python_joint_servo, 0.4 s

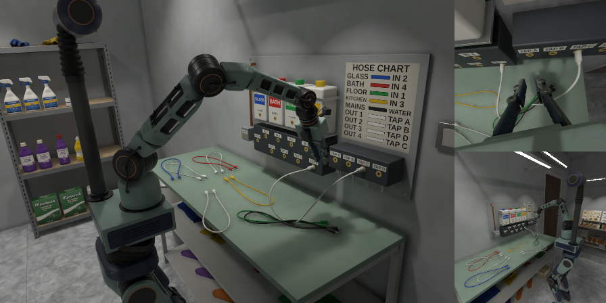R joints 49 42 44 83 -20 41 -19, 678 -176 276, 46 10 -88, 21 -98 0, 23. Torso joints 400. Base. Camera -195 -960 700, 48 82 -32, 85 -52 -6
arm.servo_j([0.861, 0.724, 0.769, 1.442, -0.352, 0.718, -0.333])
arm.gripper.move(0.023)
torso.move(0.400)
base.move(0.000, 0.000, 0.000)

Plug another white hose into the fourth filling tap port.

arm.servo_j([0.880, 0.669, 0.857, 1.672, -0.329, 0.585, -0.416])
